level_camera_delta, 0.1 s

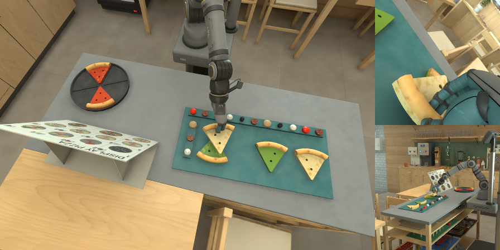R 113 682 314, 0 100 0, 1 0 -100, 14, tips 13 27 104, 17 53 105, 4 54 106. Base. Camera 763, -1 91 42, 100 1 0

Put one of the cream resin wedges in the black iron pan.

R439499532500477501486t501518494i500487496m500492497 B500500500
